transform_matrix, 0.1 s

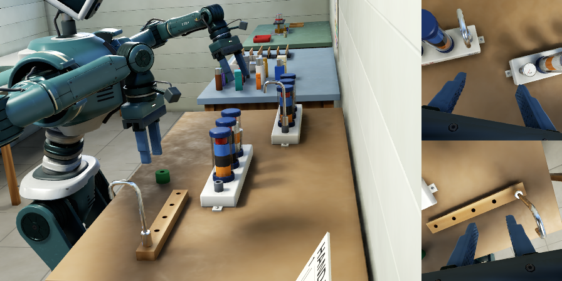R 329 -332 206, 5 1 -100, -18 -98 -2, 42. L 425 339 237, 37 -18 -91, -43 -90 0, 73. Base. Camera 694 -1429 588, -20 93 -30, 98 18 -8
right matrix: 0.982 -0.181 0.051 0.329 -0.181 -0.983 0.007 -0.332 0.049 -0.017 -0.999 0.206; gripper: 0.042
left matrix: 0.821 -0.433 0.372 0.425 -0.393 -0.901 -0.183 0.339 0.415 0.004 -0.910 0.237; gripper: 0.073
base: 0.000 0.000 0.000

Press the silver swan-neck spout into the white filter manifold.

right matrix: 0.997 -0.051 0.057 0.314 -0.051 -0.999 0.004 -0.377 0.057 -0.007 -0.998 0.207
left matrix: 0.821 -0.433 0.372 0.425 -0.393 -0.902 -0.182 0.339 0.414 0.003 -0.910 0.237
